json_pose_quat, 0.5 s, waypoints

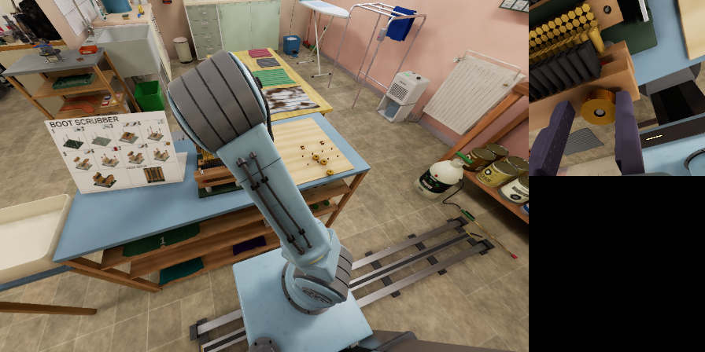R 491 103 147, 0 0 -100, -24 -97 0, 39. Base. Head -19 52. Camera 11 160 665, 59 -20 -78, -32 -95 0
{"arm": {"position": [0.491, 0.103, 0.147], "rotation": [0.001, 0.993, -0.121, 0.000], "gripper": 0.039}, "base": [0.000, 0.000, 0.000], "head": [-0.328, 0.901]}

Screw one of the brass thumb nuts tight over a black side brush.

{"arm": {"position": [0.503, 0.100, 0.147], "rotation": [0.001, 0.970, 0.244, 0.000]}}
